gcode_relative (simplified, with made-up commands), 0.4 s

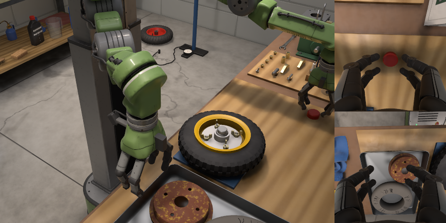R 426 -465 978, 0 1 -100, 1 100 1, 72, tips 19 -44 147, 18 44 147, -18 44 147, -18 -44 147. L 631 187 850, -1 0 -100, 100 -1 -1, 48, tips 18 32 146, 18 -31 146, -18 -32 146, -18 31 147. Base. Camera 770 -876 1566, -45 65 -61, 82 57 0

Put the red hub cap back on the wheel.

T1 G91 G1 X0.0 Y0.0 Z0.0 A0.0 B0.0 C0.0 S72.3
T2 G91 G1 X-0.2 Y-0.1 Z-16.4
